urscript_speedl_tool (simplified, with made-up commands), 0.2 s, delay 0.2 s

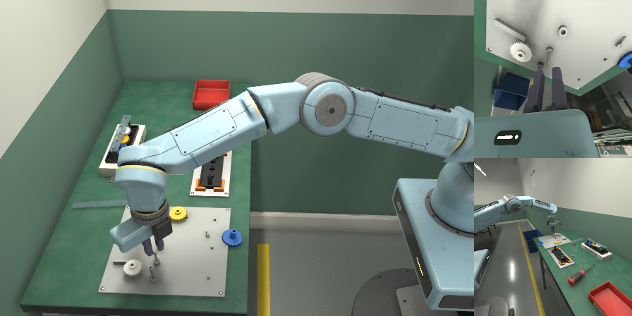R -157 673 533, 0 100 0, 73 0 68, 14. Base. Camera 741, 0 65 76, 100 0 0

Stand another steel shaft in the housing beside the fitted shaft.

speedl(in_tool([0.024, 0.002, 0.046, 0.00, 0.00, 0.00]), a=5)
rq_move(203)
set_base([0.000, 0.000, 0.00])
